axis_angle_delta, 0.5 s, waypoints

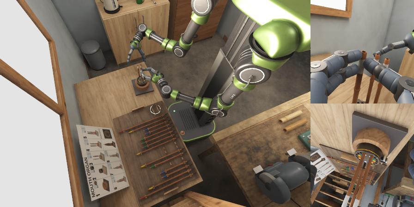R 465 -379 936, 18 66 -73, -91 -18 -38, 126, tips 0 -75 146, 12 74 147, -12 74 147. L 449 -200 1014, 71 -70 3, -70 -71 5, 3, tips 0 10 145, 12 -9 146, -12 -11 146. Base. Camera 559 502 1911, -12 -43 -90, -96 28 0

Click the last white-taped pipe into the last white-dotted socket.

left position: 0.2 0.1 -1.3; rotation: -0.69 0.73 0.01 0.7; gripper: 0.0; thumb: 0.0 -0.8 -0.3; index: 0.0 0.9 -0.4; middle: 0.0 0.5 -0.2
base: 0.0 0.0 0.0
